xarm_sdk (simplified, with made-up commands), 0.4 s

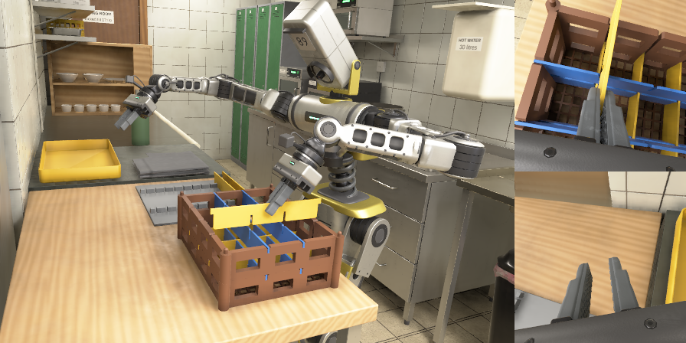R 573 -447 227, 75 16 -64, 21 -98 0, 20. L 510 264 164, 60 -15 -79, -24 -97 0, 3. Base. Camera 1075 920 497, -60 -75 -28, -79 61 6
right.set_servo_cartesian([572.6, -447.0, 227.0, 179.7, -50.1, 12.3])
right.set_gripper_position(158)
left.set_servo_cartesian([510.5, 263.8, 164.2, -179.8, -37.8, -14.1])
left.set_gripper_position(25)
base.move(0.0, 0.0, 0.0)

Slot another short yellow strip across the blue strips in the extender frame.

right.set_servo_cartesian([572.6, -447.1, 226.9, 179.7, -50.1, 12.3])
left.set_servo_cartesian([510.0, 263.2, 137.8, -180.3, -37.5, -13.8])
left.set_gripper_position(0)
base.move(0.1, 0.0, 0.0)
